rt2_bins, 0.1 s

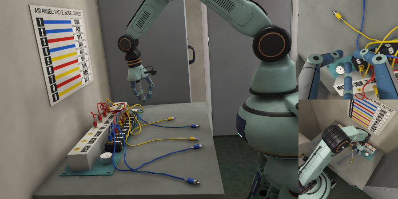R 490 -140 966, -14 -9 -99, 82 55 -17, 25, tips 0 -21 147, 18 10 147, -18 10 147. Base. Camera 253 1000 1271, 18 -95 -26, -98 -16 -11

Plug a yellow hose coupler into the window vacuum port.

0 117 127 117 125 133 116 211 128 128 128 128 128 128 128 128 128 128 128 128
